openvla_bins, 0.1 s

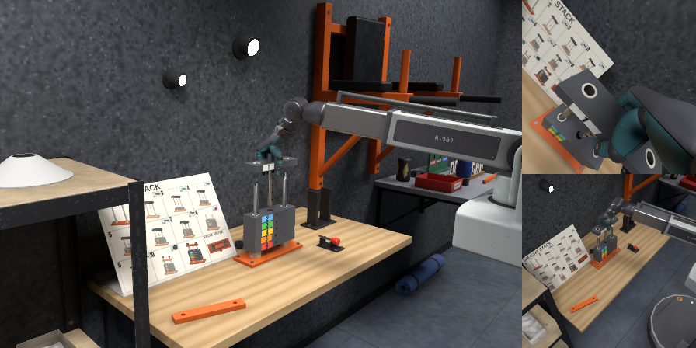R 29 -8 1431, 9 97 21, -81 -5 58, 34, tips 18 16 122, 21 70 123, 4 59 122, -12 62 120, -28 93 103. Base. Camera 586, 2 -98 -21

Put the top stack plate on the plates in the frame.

128 131 129 128 128 128 50 128 128 128 128 128 128 128 128 128 128 128 128 128 128 128 128 128 128
